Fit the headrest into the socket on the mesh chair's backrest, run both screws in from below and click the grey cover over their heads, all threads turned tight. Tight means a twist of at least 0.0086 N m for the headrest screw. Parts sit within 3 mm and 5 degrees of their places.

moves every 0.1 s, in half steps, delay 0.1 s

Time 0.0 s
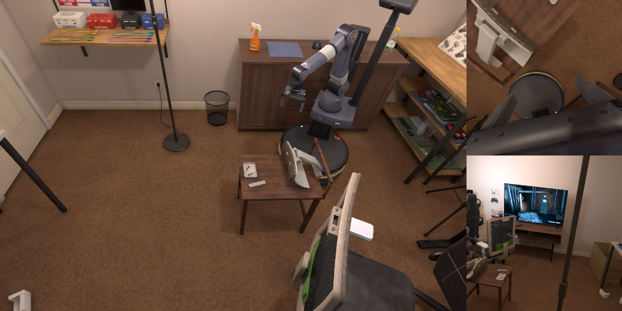C547 R596733563501600500410501544110e660639605

hold
R502506488498508499500
R505518468496518499500
R507532444494530498500
R508540424494542495500
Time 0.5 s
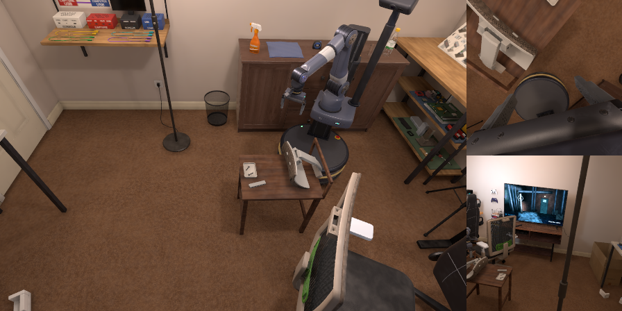C547 R597736558501600498415502552110e659639604

R509548410496552489500
R510554402496558486500
R513558399501560483500
R514558401506558479500
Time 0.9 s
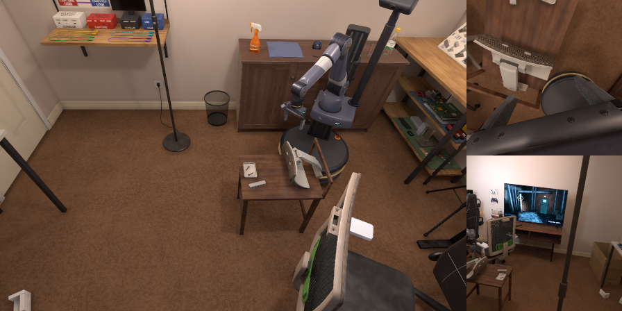C547 R599747538508600495443509581110e650645592

R515558403511556478500
R514550413515552476500
R516542427516544477500
R515532447515532481500
